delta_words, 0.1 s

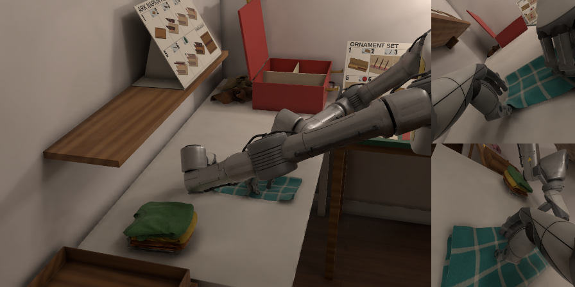R 124 871 1398, -3 100 -1, -84 -3 -54, 37, tips 14 24 134, 25 77 135, 6 77 135, -11 77 132. L -49 856 1435, 4 96 27, -15 27 -95, 36, tips 14 -23 134, 25 -76 135, 6 -75 135, -11 -79 132. Base. Camera 888, -2 45 89, 100 4 0

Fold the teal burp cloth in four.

R right 1 down 3 tipaway 0 open 2t500499501r500500500 L left 1 near 2 tipaway 1 open 3t500501500i499497500m500496501r500500499 B500500500
